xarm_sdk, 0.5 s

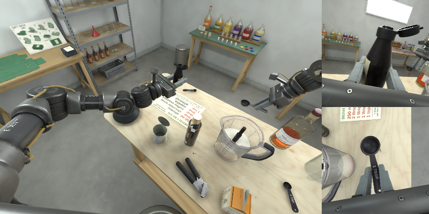R 617 -425 188, 13 42 -90, 92 -40 -5, 17. L 658 -39 300, 66 -75 0, -75 -66 -1, 40. Base. Head 5 49. Camera 128 7 693, 66 6 -75, 9 -100 0
right.set_servo_cartesian([617.1, -424.6, 187.9, -176.9, -26.0, 65.3])
right.set_gripper_position(128)
left.set_servo_cartesian([658.2, -39.4, 300.5, -97.7, -89.6, -131.0])
left.set_gripper_position(310)
base.move(0.0, 0.0, 0.0)
head.move(4.9, 48.6)

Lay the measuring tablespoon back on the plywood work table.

right.set_servo_cartesian([612.1, -402.4, 65.6, -178.7, -27.8, 61.6])
right.set_gripper_position(100)
left.set_servo_cartesian([658.2, -39.7, 300.7, -91.3, -89.6, -137.5])
left.set_gripper_position(252)
